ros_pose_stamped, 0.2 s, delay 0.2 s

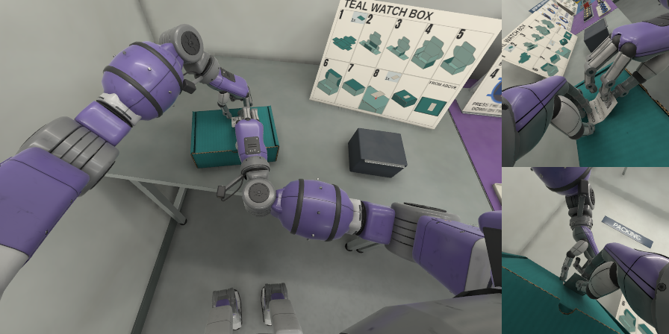R 477 -22 954, 82 1 -58, 58 0 82, 4, tips 22 45 122, 22 56 124, 4 72 125, -12 73 121. L 537 -4 945, 0 4 -100, -9 99 4, 17, tips 15 -30 124, 24 -62 125, 7 -63 125, -10 -40 66. Base. Head -6 60. Camera 102 -7 1388, 50 -5 -87, -10 -99 0
right_pose: {position: {x: 0.4767, y: -0.0222, z: 0.9544}, orientation: {x: 0.624, y: 0.631, z: 0.329, w: 0.323}}
right_gripper: {position: 0.0042}
right_thumb: {thumb_x: 0.0224, thumb_y: 0.0449, thumb_z: 0.1222}
right_index: {index_x: 0.0217, index_y: 0.0558, index_z: 0.1240}
right_middle: {middle_x: 0.0037, middle_y: 0.0724, middle_z: 0.1248}
right_ring: {ring_x: -0.0123, ring_y: 0.0729, ring_z: 0.1215}
left_pose: {position: {x: 0.5365, y: -0.0045, z: 0.9449}, orientation: {x: -0.047, y: 0.999, z: 0.021, w: 0.001}}
left_gripper: {position: 0.0172}
left_thumb: {thumb_x: 0.0153, thumb_y: -0.0302, thumb_z: 0.1243}
left_index: {index_x: 0.0238, index_y: -0.0620, index_z: 0.1248}
left_middle: {middle_x: 0.0067, middle_y: -0.0627, middle_z: 0.1250}
left_ring: {ring_x: -0.0101, ring_y: -0.0402, ring_z: 0.0659}
base: {forward: 0.0000, left: 0.0000, turn_left: 0.000}
head: {pan: -0.101, tilt: 1.050}

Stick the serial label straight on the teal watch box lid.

right_pose: {position: {x: 0.4767, y: -0.0221, z: 0.9548}, orientation: {x: 0.624, y: 0.631, z: 0.329, w: 0.323}}
right_gripper: {position: 0.0000}
right_thumb: {thumb_x: 0.0239, thumb_y: 0.0536, thumb_z: 0.1184}
right_index: {index_x: 0.0208, index_y: 0.0478, index_z: 0.1208}
right_middle: {middle_x: 0.0037, middle_y: 0.0731, middle_z: 0.1248}
left_pose: {position: {x: 0.5352, y: -0.0036, z: 0.9405}, orientation: {x: -0.048, y: 0.998, z: 0.022, w: 0.030}}
left_gripper: {position: 0.0200}
left_thumb: {thumb_x: 0.0158, thumb_y: -0.0300, thumb_z: 0.1244}
left_index: {index_x: 0.0238, index_y: -0.0660, index_z: 0.1267}
left_middle: {middle_x: 0.0066, middle_y: -0.0647, middle_z: 0.1259}
left_ring: {ring_x: -0.0101, ring_y: -0.0402, ring_z: 0.0663}
base: {forward: -0.0001, left: 0.0000, turn_left: 0.000}
